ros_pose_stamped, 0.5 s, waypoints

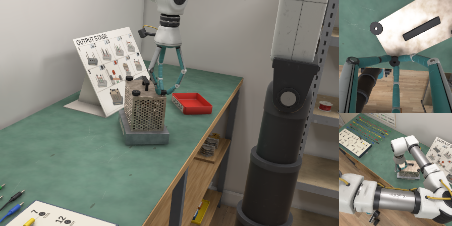R 375 -228 176, 0 -1 -100, -43 -90 0, 19, tips 0 -18 197, 13 6 197, -12 9 198. Base. Camera 8 906 560, 27 -89 -36, -94 -32 9
pose: {position: {x: 0.3750, y: -0.2279, z: 0.1762}, orientation: {x: 0.975, y: -0.221, z: 0.002, w: 0.002}}
gripper: {position: 0.0187}
thumb: {thumb_x: 0.0000, thumb_y: -0.0178, thumb_z: 0.1975}
index: {index_x: 0.0126, index_y: 0.0064, index_z: 0.1971}
middle: {middle_x: -0.0121, middle_y: 0.0094, middle_z: 0.1978}
base: {forward: 0.0000, left: 0.0000, turn_left: 0.000}

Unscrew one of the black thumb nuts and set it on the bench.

pose: {position: {x: 0.3730, y: -0.2258, z: 0.1766}, orientation: {x: 0.926, y: 0.378, z: 0.002, w: 0.000}}
gripper: {position: 0.0038}
thumb: {thumb_x: 0.0000, thumb_y: -0.0020, thumb_z: 0.1924}
index: {index_x: -0.0035, index_y: -0.0049, index_z: 0.1896}
middle: {middle_x: 0.0059, middle_y: -0.0051, middle_z: 0.1894}
base: {forward: -0.0001, left: 0.0000, turn_left: 0.000}
